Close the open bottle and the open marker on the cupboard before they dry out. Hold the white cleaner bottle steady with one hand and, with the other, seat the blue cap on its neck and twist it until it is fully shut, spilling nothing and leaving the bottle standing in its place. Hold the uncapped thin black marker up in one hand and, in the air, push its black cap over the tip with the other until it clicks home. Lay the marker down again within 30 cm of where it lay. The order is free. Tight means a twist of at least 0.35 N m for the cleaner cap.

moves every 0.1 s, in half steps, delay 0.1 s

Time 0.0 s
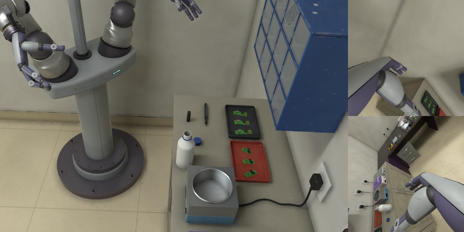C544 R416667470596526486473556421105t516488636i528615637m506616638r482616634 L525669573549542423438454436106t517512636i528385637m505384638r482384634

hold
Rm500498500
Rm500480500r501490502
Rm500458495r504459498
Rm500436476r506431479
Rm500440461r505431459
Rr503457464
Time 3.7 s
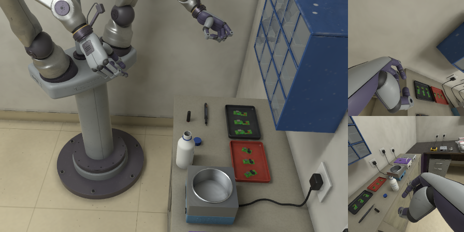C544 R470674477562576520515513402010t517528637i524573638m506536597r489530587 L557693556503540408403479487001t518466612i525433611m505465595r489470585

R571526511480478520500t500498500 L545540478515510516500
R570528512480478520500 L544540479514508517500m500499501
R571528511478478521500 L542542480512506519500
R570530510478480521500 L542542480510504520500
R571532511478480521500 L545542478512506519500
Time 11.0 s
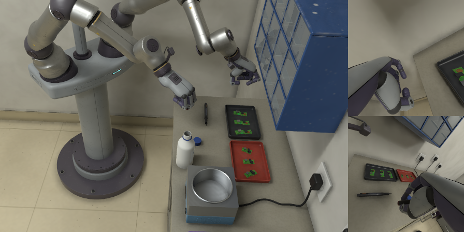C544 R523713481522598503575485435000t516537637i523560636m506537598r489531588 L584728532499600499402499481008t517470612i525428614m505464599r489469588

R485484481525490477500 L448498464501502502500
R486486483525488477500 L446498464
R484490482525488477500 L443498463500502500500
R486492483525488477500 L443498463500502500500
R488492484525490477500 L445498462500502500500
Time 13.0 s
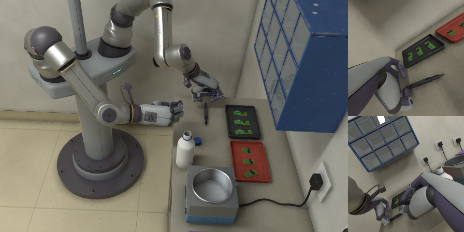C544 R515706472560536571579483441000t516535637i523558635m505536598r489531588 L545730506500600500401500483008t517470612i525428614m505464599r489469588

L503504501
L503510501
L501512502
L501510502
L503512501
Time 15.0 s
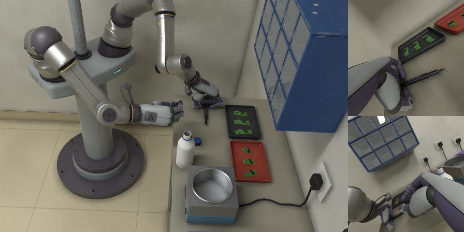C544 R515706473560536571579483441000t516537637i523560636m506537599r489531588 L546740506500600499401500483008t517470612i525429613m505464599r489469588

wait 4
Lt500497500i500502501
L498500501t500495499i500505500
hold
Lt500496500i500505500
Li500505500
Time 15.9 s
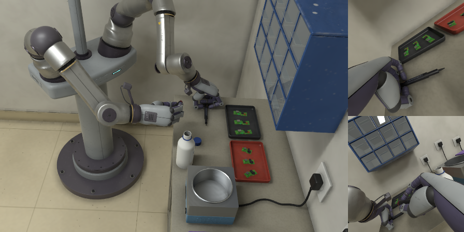C544 R515706472560536571579483441000t516537637i523560636m506537599r489531588 L546739506500600500401500483001t517466612i525433614m505464599r489469588

Li500505500
Lt500498500i500505500
Lt500497500i500505500
Lt500500499i500500501
L500502500t500498498i500502498m500501498r500500498
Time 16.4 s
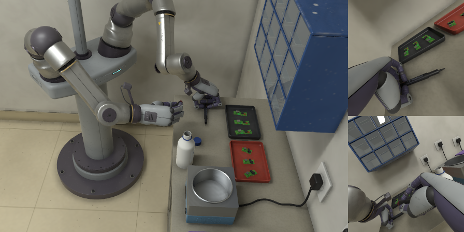C544 R515706473560536571579483441000t516537637i523560636m505537599r489531588 L546739506500600499401500483000t517463614i524439614m505464599r489469588

Lt501494496i500505495m500502495r500502495
Lt501492496i499507494m500502495
Lm500502495r500501495
Lt501492496i500508496m500502495r500501495
Lm500502495r500501495
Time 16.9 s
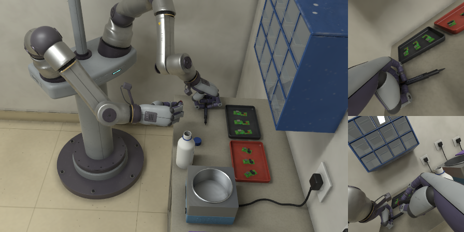C544 R515706473560536571579483441000t516537637i523560636m505537599r489531588 L546739506500600500401500483000t517461613i524439612m506466593r489471583

L500502500m500502495r500501495
Lm500501495r500501495
Lm500501495r500501495
L500502500m500501495r500501495
Lm500501495r500500496
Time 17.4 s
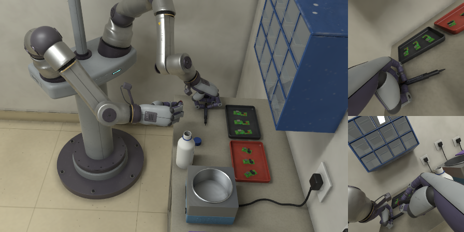C544 R515706473560536571579483441000t516537637i523560636m505537599r489531588 L546739506500600499401500483000t517461613i524439613m505468585r489473575

hold
Lm500500497r500499498
hold
Lm500499498
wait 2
R501502502 L497484499506502506500
R502506503500498500500 L493468500511504510500
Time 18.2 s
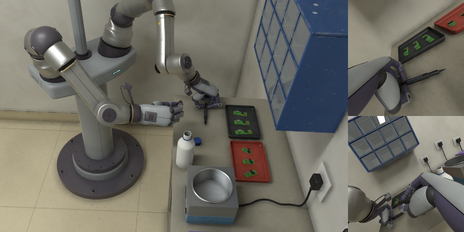C544 R515706473560536571579483441000t516537637i523560636m506537599r489531588 L546739506500600499401500483000t517461613i524439613m506468579r489472571

R505512504 L487458501514508517500
R506518506500496500500 L482456505515512526500
R507520507 L479460504513514532500
R506518506500496500500 L479466504509516532500
R507516507 L479470504506518532500
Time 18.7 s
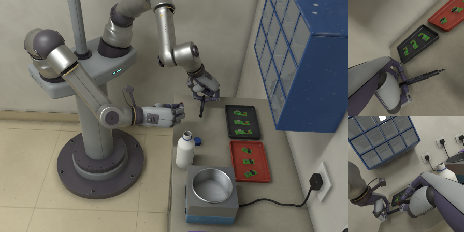C544 R516709474559536573581483443000t516537637i523560636m505537599r489531588 L541729508481598512402482491000t517461613i524439613m505468579r489472571

R506516506502498499500 L482474505504518533500
R506516506501498497500 L482478505500518533500
R503514505499498498500 L484482505499520532500
R503512505500496500500 L489484505497520528500
R502510503 L492490503495518525500
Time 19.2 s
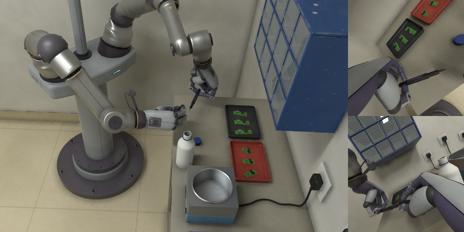C544 R518714476557535574582482445000t516537637i523560636m506537599r489531588 L535722509456588520411454507000t517461613i524439613m505468579r489472571

R501506502 L495494503494514520500
L498498501495510515500
hold
hold
hold
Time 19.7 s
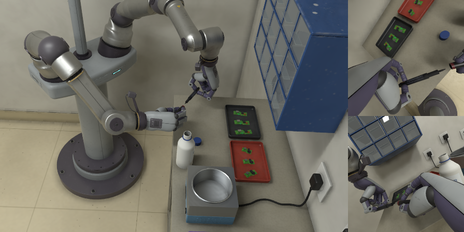C544 R518715476556535575583483446000t516537637i523560636m505537599r489531588 L533720510445581522421441519000t517461613i524439613m506468579r489472571

R501498502498498501500
R502496503495498503500
R505494504492496505500
R504492507492496505500
R503492505492496505500
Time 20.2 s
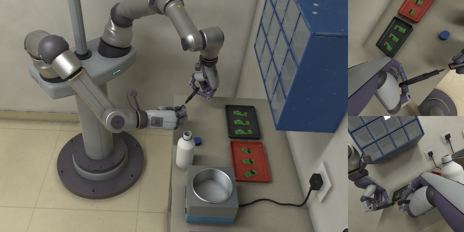C544 R519714477554539575584483448000t516537637i523560636m506537599r489531588 L533720510445581522421441519000t517461613i524439613m506468579r489472571

R503494505492496505500
R504496507492498505500
R503496508492500503500
R503496508494502502500
R503498508497506502500
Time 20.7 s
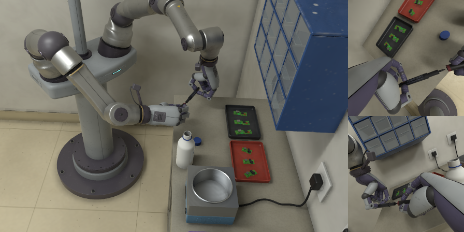C544 R520713478550547573586483452000t516537637i523560636m506537599r489531588 L533720510445581522421441519000t517461613i524439613m505468579r489472571

R501498509497506502500
R501500509496506500500
R503498508496506500500
R503498508497504502500
R502500506497504502500
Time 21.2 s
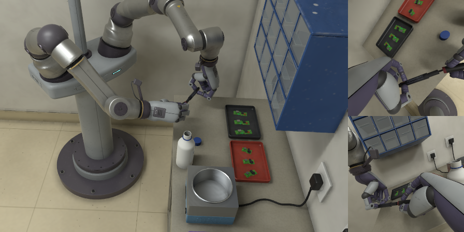C544 R520713480553550568583482448000t516537637i523560636m505537599r489531588 L533720510445581522421441519000t517461613i524439613m505468579r489472571

hold
hold
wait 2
R499498503
R499498506
R497498507
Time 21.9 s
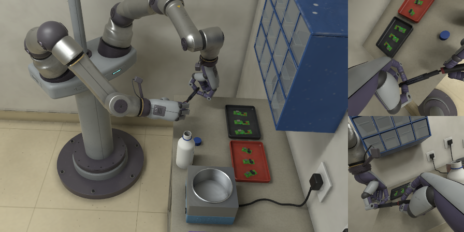C544 R520713481554552566583482447000t516537637i523560636m505537599r489531588 L533720510445581522421441519000t517461613i524439613m505468579r489472571

R499498506
R500498504
R500500504498502501500
R500500504498504501500
R502500503497504502500
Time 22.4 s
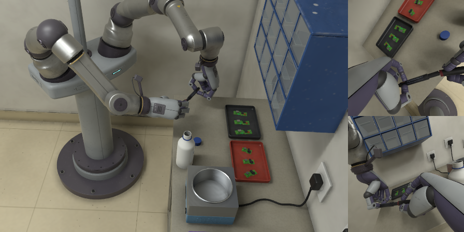C544 R520713483554552566582482446000t516537637i523560636m505537599r489531588 L533720510445581522421441519000t517461613i524439613m506468579r489472571

R501500502494506502500
R501498502492510503500
R501500502492512503500
R499500503492512503500
R499500503492510503500
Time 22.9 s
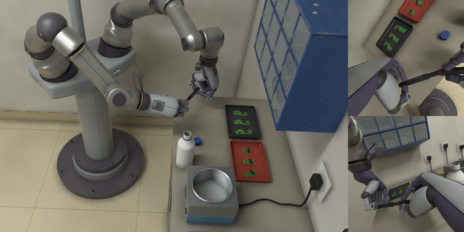C544 R521712483558556559578480441000t516537637i523560636m505537599r489531588 L533720510445581522421441519000t517461613i524439613m505468579r489472571

R501500502492508503500
hold
R503502501
R503502498506494498500
R505504497509488496500
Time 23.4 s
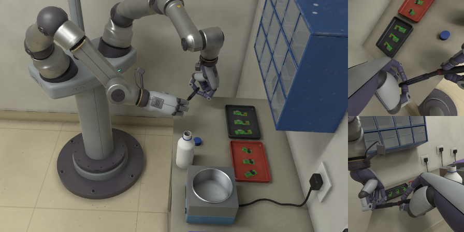C544 R521713483560560553575479438000t516537637i523560636m506537599r489531588 L533720510445581522421441519000t517461613i524439613m505468579r489472571

R506506494511484495500
R505504497513482494500
R505506497514480496500
R505506497514480496500
R503504498514484496500
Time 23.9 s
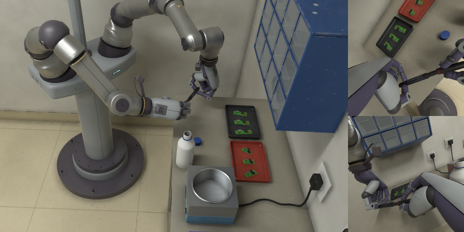C544 R522713482553551567583482448000t516538637i523560636m506537599r489531588 L533720510445581522421441519000t517461613i524439613m505468579r489472571

R504504500511486495500
R503504501508488497500
R503502501506492498500 Lt501492494i499508496
R502500503503496498500
R503502505502498499500
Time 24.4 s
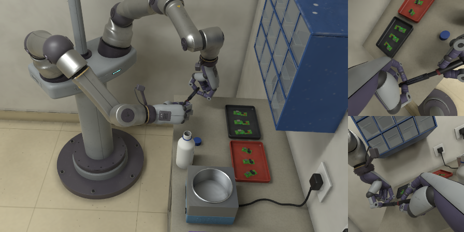C544 R522714483546543578589484457000t516538637i523560636m505537599r489531588 L533720510445581522421441519000t517461613i524439613m506468579r489472571

R505502508
R506502510
R506502513t500504499
R507502515t500507499
R508502516t501510498
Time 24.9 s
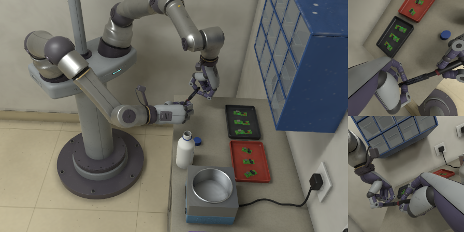C544 R523714484545542578589484457000t516537637i523560636m505537598r489531588 L534720510445581522421441518000t516460613i524439614m505468579r489472571

R507502519t502514497
R499500498t503518495 L500500500500500500500
Rt504522493
hold
Rt500504498
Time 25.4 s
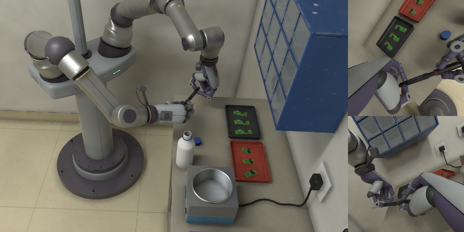C544 R523714484545542579589484458000t516537638i523560636m505537599r489531588 L534720510445581522421441518000t517461613i524439614m506468579r489472571

Rt500506498 L500500500
Rt500508497
R498500501t501513496
R500500504t502518495 L500500500
R503500505t503521494
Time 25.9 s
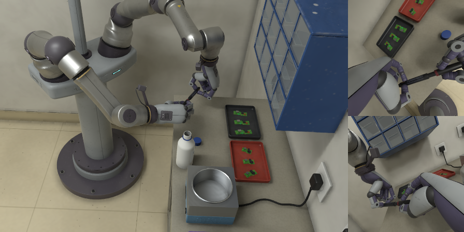C544 R523714484545542579589484458000t516536638i523559635m506537599r489531588 L534720510445581522421441518000t517460613i524439614m505468579r489472571

R504502507
R504502509
R504502509t500504499
R505502508t500507498
R506502510t500510497
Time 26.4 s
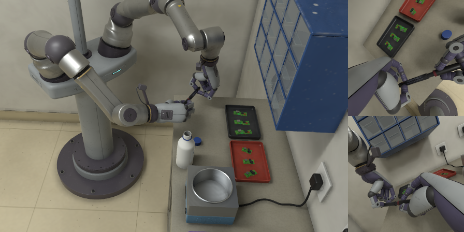C544 R524714485545543578589484457000t516537638i523560636m505537599r489531588 L534720511445580522421441518000t516460613i524439614m505468579r489472571

R505502511t502515496
R506502513t503519494
R499500498t504523492 L500500500
hold
Rt500505499
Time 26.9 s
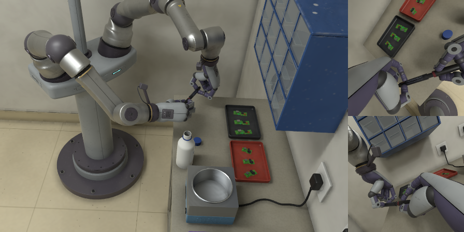C544 R524714486545543579589484458000t516537637i523560636m505537599r489531588 L534720511445580522421441518000t516460613i524439614m505468579r489472571

Rt500506499i499490496
Rt500508499
Rt501513497
Rt502517496 Lt502495497i500505498
Rt502521493 Lt500499500i500501500
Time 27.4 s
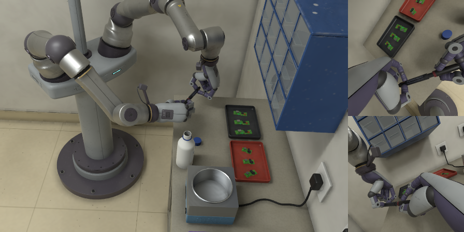C544 R524714486545543579589484458000t516536638i523559635m505537599r489531588 L534720511445581522421441518000t517460613i524439614m505468579r489472571

Lt500501500i500499500
Lt500502500i500498499
Rt499505498 Lt500502499i500498499
Rt499507497 Lt500503501i500498500
Rt500509496 Lt500507500i500493500m500499506r500500505
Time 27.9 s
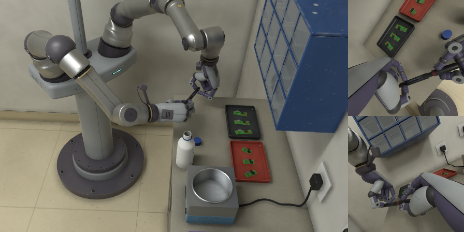C544 R524714486545543579589484458000t516538638i523561636m506537599r489531588 L534720511445581522421441518000t517462614i524437614m506468579r489472571

Rt501514495 Lt500511500i501488500m500498510r500499510
Rt503518494 Lt500512502i501485500m500498510r500499510
Rt503520494 Lt500508502i501489500m500497510r500498510
Lt501505502m500497509r500498508
Lm500498508r500498506
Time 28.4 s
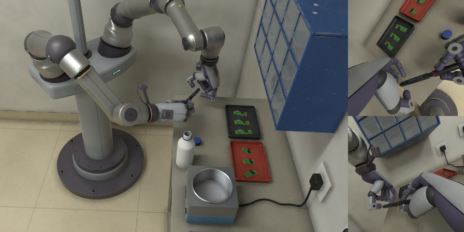C544 R524714486545543578589484458000t516537637i523560636m506537599r489531588 L534720511445581522421441518016t517476615i526421614m506466590r489471581

Lm500499505
Lr500500502
L500500500498498501500m500500501r500500501
L503496501492494503500m500500501
L507494503484490505500
